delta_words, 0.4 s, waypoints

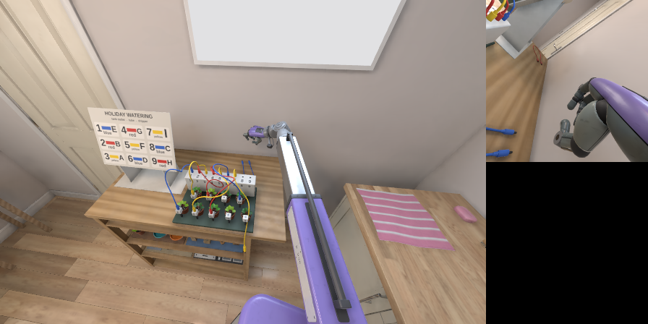R 44 585 816, -24 89 39, -88 -37 30, 6, tips 17 30 104, 18 66 105, 6 36 86, -8 31 79, -18 32 70. Base. Head 18 43. Camera 1686, 0 68 74, 100 0 0

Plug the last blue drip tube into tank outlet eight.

R left 1 down 69 away 14 tipaway 19 ccw 11 tipright 13 open 1t500500500i499500500m500499499r500500499l500500501
